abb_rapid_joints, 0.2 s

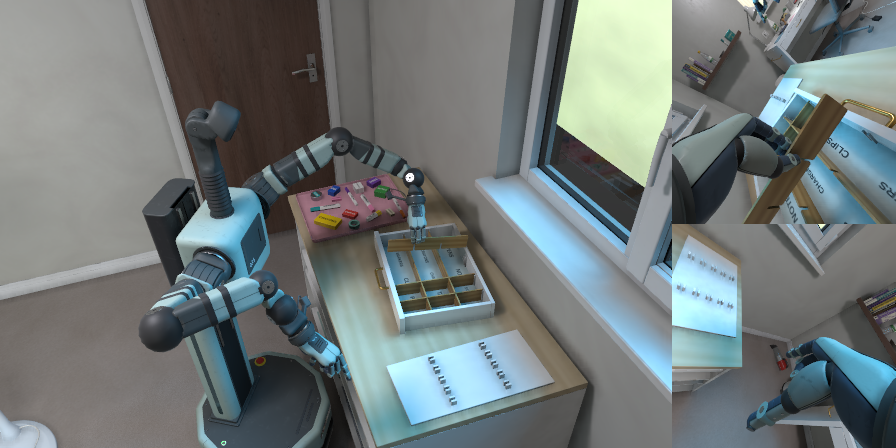R joints 160 64 38 129 72 7 -20, 440 -332 992, 1 0 -100, 97 -25 1, 61, tips 13 -11 103, 12 90 104, 5 37 62, -8 34 55. L joints 122 29 -8 70 -51 -46 -64, 554 286 901, 2 -8 -100, -27 96 -8, 0, tips 13 -32 104, 17 -45 105, 3 -44 105, -10 -43 102. Torso joints 670. Base. Camera 742 -1071 2025, -25 76 -60, 96 25 -9
T_ROB_R: MoveAbsJ [159.8,63.8,37.9,128.9,71.7,6.7,-19.7], vmax, fine, tool0;
T_ROB_R: g_MoveTo 61.1;
T_ROB_R: Set_thumb [12.6,-10.6,103.2];
T_ROB_R: Set_index [12.5,89.5,103.6];
T_ROB_R: Set_middle [5.3,36.7,62.0];
T_ROB_R: Set_ring [-8.3,33.6,55.4];
T_ROB_L: MoveAbsJ [122.3,28.7,-8.0,69.5,-51.1,-45.9,-63.6], vmax, fine, tool0;
T_ROB_L: g_MoveTo 0.0;
T_ROB_L: Set_thumb [13.0,-31.9,104.2];
T_ROB_L: Set_index [17.3,-44.6,105.5];
T_ROB_L: Set_middle [3.3,-44.3,104.6];
T_ROB_L: Set_ring [-10.3,-42.9,102.0];
Set_torso [670.3];
Set_base [0.0,0.0,0.0];

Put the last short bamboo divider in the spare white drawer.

T_ROB_R: g_MoveTo 61.0;
T_ROB_R: Set_thumb [12.7,-10.2,103.3];
T_ROB_R: Set_middle [5.3,36.7,61.9];
T_ROB_R: Set_ring [-8.3,34.1,55.0];
T_ROB_L: MoveAbsJ [120.5,28.5,-7.9,69.1,-50.9,-45.0,-64.3], vmax, fine, tool0;
T_ROB_L: Set_thumb [12.4,-40.8,101.3];
T_ROB_L: Set_index [17.0,-38.5,103.0];
T_ROB_L: Set_middle [3.4,-42.6,103.8];
T_ROB_L: Set_ring [-10.3,-42.1,101.7];
